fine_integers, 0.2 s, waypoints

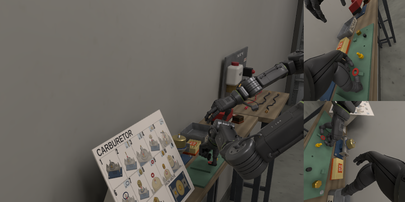R 505 -183 133, 44 -12 -89, 52 84 15, 75, tips 12 -5 104, 20 83 105, 5 83 105, -8 34 55, -18 33 50. L 468 -30 7, 1 -1 -100, -64 77 -2, 17, tips 14 -18 90, 14 -60 91, 5 -37 62, -8 -34 56, -18 -33 50. Base. Camera 95 1419 661, 39 -88 -27, -91 -42 5
50479,-18316,13345,7790,25462,204,7542,1236,-482,10444,2001,8333,10525,530,8307,10515,-806,3419,5512,-1768,3278,4978,46824,-3018,686,-10679,29482,-218,1750,1364,-1846,9026,1392,-6045,9140,528,-3667,6240,-829,-3357,5559,-1756,-3279,5015,0,0,0

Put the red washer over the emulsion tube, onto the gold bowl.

50475,-18317,13344,7790,25462,204,7514,1243,-476,10447,1995,8329,10528,525,8346,10512,-810,3422,5511,-1747,3273,4971,46868,-2998,446,-10677,29465,-228,1744,1367,-1806,9018,1391,-5996,9144,529,-3623,6242,-845,-3384,5516,-1814,-3280,5065,-6,-1,1
